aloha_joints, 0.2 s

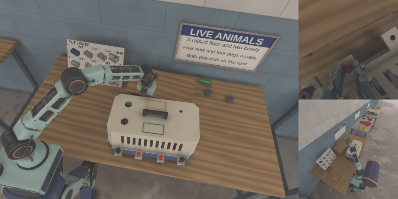R joints 40 53 -15 60 19 61 -41, 505 -480 180, 14 -3 -99, -26 -97 0, 20. Torso joints 315. Base. Camera -222 -567 1192, 58 6 -81, 17 -98 5
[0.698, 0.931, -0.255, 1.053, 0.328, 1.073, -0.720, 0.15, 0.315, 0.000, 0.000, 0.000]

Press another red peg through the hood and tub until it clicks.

[0.702, 0.958, -0.249, 1.048, 0.329, 1.065, -0.729, 0.07, 0.314, 0.000, 0.000, 0.000]
